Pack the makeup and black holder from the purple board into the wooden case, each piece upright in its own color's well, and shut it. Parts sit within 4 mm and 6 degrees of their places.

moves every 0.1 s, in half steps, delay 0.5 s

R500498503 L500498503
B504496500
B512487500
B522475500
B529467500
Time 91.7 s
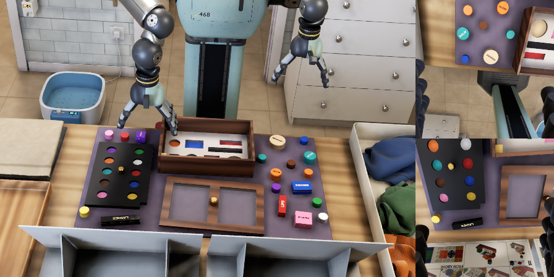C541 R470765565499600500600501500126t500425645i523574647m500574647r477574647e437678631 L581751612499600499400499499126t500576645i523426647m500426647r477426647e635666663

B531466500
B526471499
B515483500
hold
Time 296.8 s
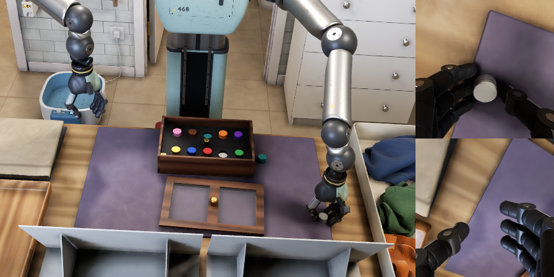C541 R421786604500600500586500550035t500473645i523526647m500526647r477525647e368697650 L602822540500600500402500479025t500522646i523482647m500480648r477481647e602717608

hold
L496478505
L488456511
L469446526
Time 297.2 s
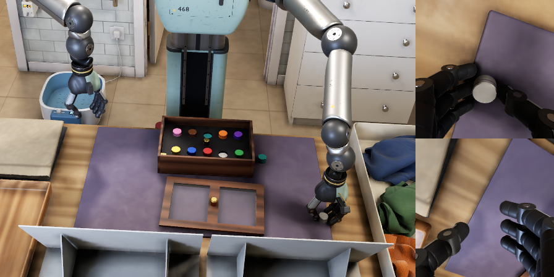C541 R421786604500600500586500550035t500473645i523526647m500526647r477525647e368697650 L602822540500600500402500479023t500521644i523482647m500480646r477481647e602717608

L448450544
L430454557
L419460566
L412466569
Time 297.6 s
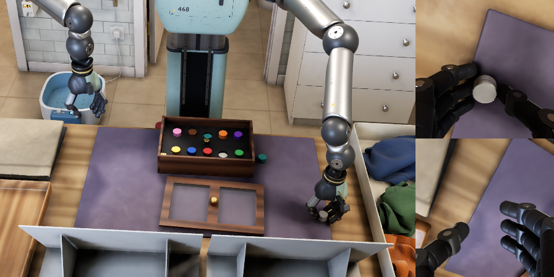C541 R421786604500600500586500550035t500473645i523526647m500526647r477525647e368697650 L601818540500600500402500479023t500521644i523482647m500481646r477481647e605714609

L410472570
L413476570502500499500e496486498
L413480570e487484492
L410482570
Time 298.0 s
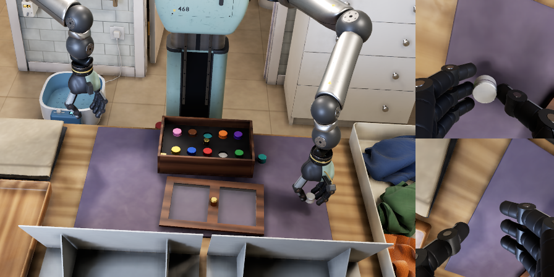C541 R421786604500600500587500550035t500473645i523526647m500526647r477525647e368697650 L587809552500600500402500479023t500521644i523482647m500481646r477481647e613706614

L411488572
L410490573
L411494572500502500500
L413500570e450492473
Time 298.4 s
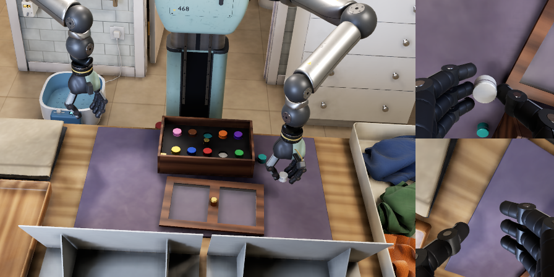C541 R421786604500600500586500550035t500473645i523526647m500526647r477525647e368696650 L569804564500600500402500478023t500521644i523482647m500481646r477482647e614703615

L414506569e438482471
L429514558e441496474
L442522546
L466530528
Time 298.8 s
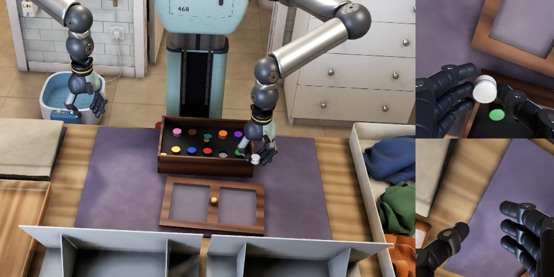C541 R421786604500600500586500550035t500473645i523526647m500526647r477525647e368696650 L547802581501600500402500479023t500521644i523482647m500481646r477482647e607702611

L486534515
L498522507
hold
hold
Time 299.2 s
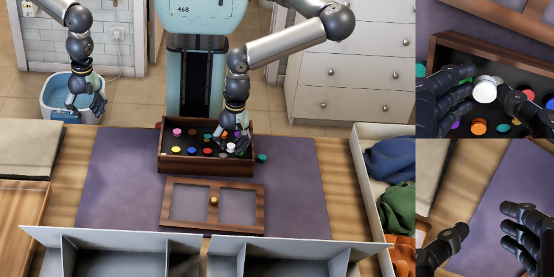C541 R421786604500600500586500550035t500473645i523526647m500526647r477525647e368697650 L530805594501600500402501479023t500521644i523482647m500481646r477482647e595701605

L501498502
hold
L503504500
L502508499
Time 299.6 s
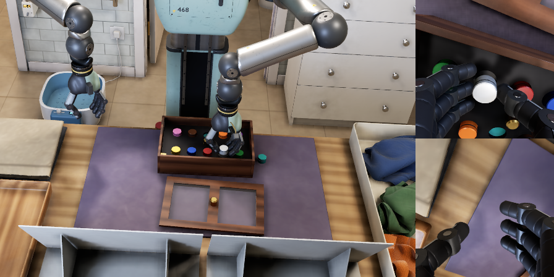C541 R421786604500600500586500550035t500473645i523526647m500526647r477525647e368697650 L528810595500600500402500479023t500521644i523482647m500481646r477482647e592705604

L502508499
L501508502
L502506503
L502504503
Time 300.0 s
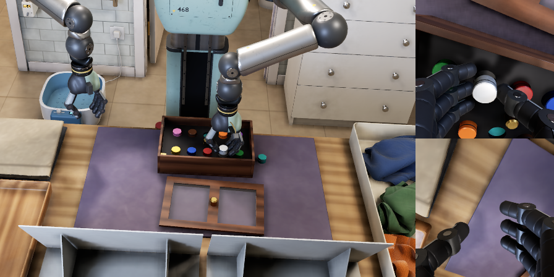C541 R421786604500600500586500550035t500473645i523526647m500526647r477525647e368697650 L528810595500600500402500479023t500521644i523482647m500481646r477482647e592705604

hold
hold
Lt500500501m500502500
Lm500501500
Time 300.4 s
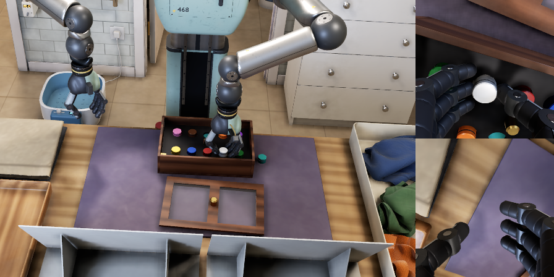C541 R421786604500600500586500550035t500473645i523526647m500526647r477525647e368697650 L528812595500600500402500479023t500521644i523482647m500481646r477482647e592706604

Lt500500499m500499500
Lt500500499i500499500r500499500
Li500498500r500498500
Lt500501500m500499500
L501494502t500503500i500496500m500497500r500496500
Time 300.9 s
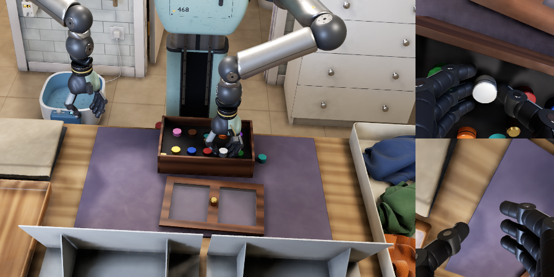C541 R421786604500600500586500550035t500473645i523526647m500526647r477525647e368697650 L528813595500600500402500479023t500522644i523482647m500480646r477482647e592707604

L503490500t500504500i500495500m500496500r500495500
L504480502500498500500i500495500r500495500
L508470504500494500500i500496500r500496500
L522464506500478500500t500501501m500499500
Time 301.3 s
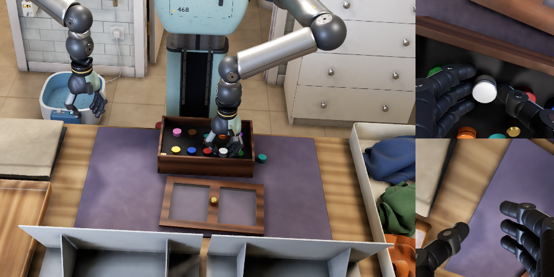C541 R421786604500600500586500550035t500473645i523526647m500526647r477525647e368697650 L528813595500600500402500479026t500523644i523481646m500479647r477481647e592707604

L539464508500462500500t500501501m500499500
L550466513500452500500i500499500
L551468512500450500500
L551474512500450500500e546480525
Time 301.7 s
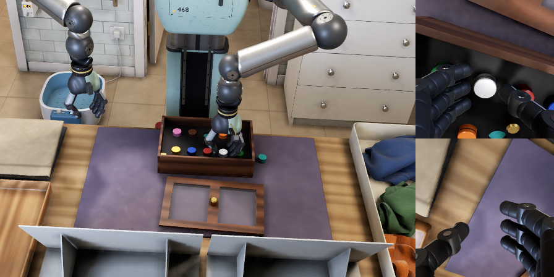C541 R421786604500600500586500550035t500473645i523526647m500526647r477525647e368697650 L529810595501600500402501478033t500526644i523476647m500475647r477476647e593704604

L548478511500452500500e539464526
L548480511500452500500e539468528
L550484513500450500500
L550490513500450500500
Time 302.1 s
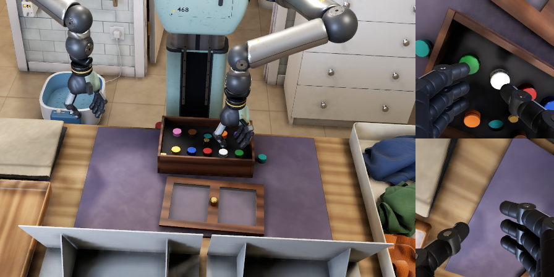C541 R421786604500600500586500550035t500473645i523526647m500526647r477525647e368697650 L537802597500600500413500451035t500527645i523474647m500474647r477474647e604701609

L551498512500450497500
L548514511500452497500
L543534510500456500500
L530558510500470500500
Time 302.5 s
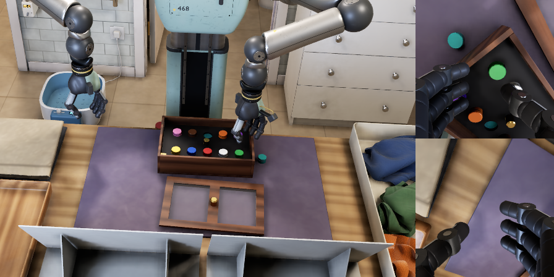C541 R421786604500600500586500550035t500473645i523526647m500526647r477525647e368696650 L546798599500600500433500426035t500527645i523474647m500474647r477474647e611696614

L516576505500484500500
L505574504
L501556502
L500530503
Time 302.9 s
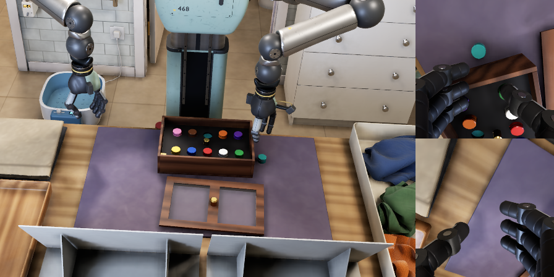C541 R421786604500600500586500550035t500473645i523526647m500526647r477525647e368696650 L558799601500600500469500405036t500527645i523474647m500474647r477474647e622700622

hold
hold
hold
L501506502
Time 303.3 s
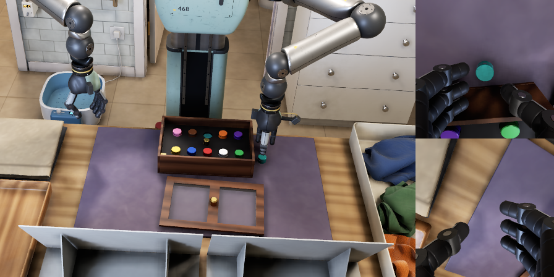C541 R421786604500600500586500550035t500473645i523526647m500526647r477525647e368696650 L561814602500600500480500402036t500527645i523474647m500474647r477474647e622709621

L501516502
L500522503
L500522503
L501520502
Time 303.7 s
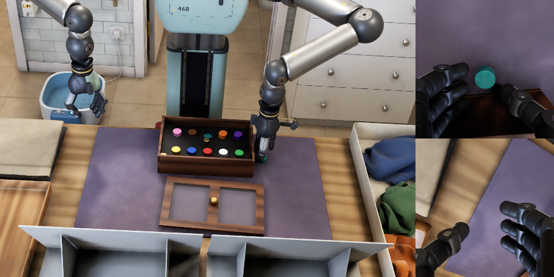C541 R421786604500600500586500550035t500473645i523526647m500526647r477525647e368696650 L561817602500600500480500402036t500527645i523474647m500474647r477474647e622710621

L501514502
L501506502
hold
hold
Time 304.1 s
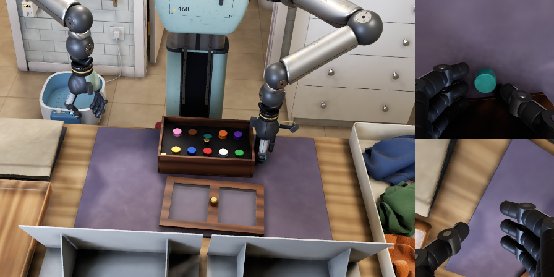C541 R421786604500600500586500550035t500473645i523526647m500526647r477525647e368696650 L561820602500600500480500402036t500527645i523474647m500474647r477474647e622712620

Lt500494500i500508500m500508500r500508500
hold
hold
hold
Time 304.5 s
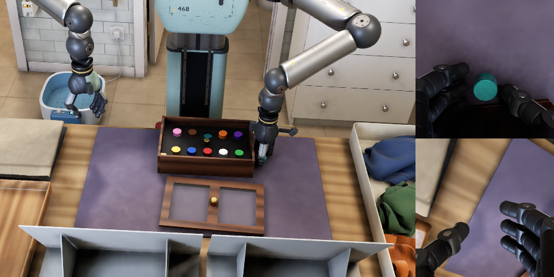C541 R421786604500600500586500550035t500473645i523526647m500526647r477525647e368696650 L561823602500600500480500402036t500527645i523474647m500474647r477474647e621714620

Lt500496500m500504499
Lt500494499m500506499
Lt500493499m500508498
Lt500492498m500510497
Lm500512497
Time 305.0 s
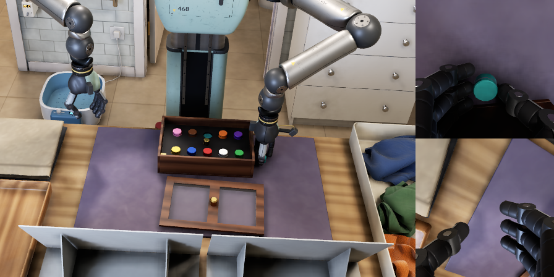C541 R421786604500600500586500550035t500473645i523526647m500526647r477525647e368696650 L561823602500600500480500402025t500523645i523482647m500480647r477482647e621714620

Lt500492497m500513496
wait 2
L501472502
L501444502
L500420500
